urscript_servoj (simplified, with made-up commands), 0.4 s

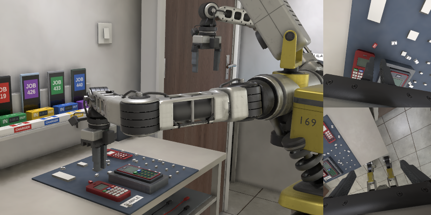R joints 134 17 -102 83 -49 98 -116, 401 -44 332, 0 0 -100, 0 -100 0, 110. L joints 80 80 -82 100 88 -88 36, 397 434 65, 0 0 -100, 29 -96 0, 15. Torso joints 288. Base. Camera -486 1020 466, 71 -67 -20, -68 -73 2
right: servoj([2.3403, 0.2997, -1.7878, 1.4431, -0.8519, 1.7017, -2.0323])
right: rq_move(0)
left: servoj([1.3996, 1.4010, -1.4361, 1.7442, 1.5378, -1.5446, 0.6345])
left: rq_move(220)
set_torso([0.288])
set_base([0.000, 0.000, 0.0000])

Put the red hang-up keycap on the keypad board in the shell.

left: servoj([1.3508, 1.3535, -1.4380, 1.6152, 1.5201, -1.4857, 0.1609])
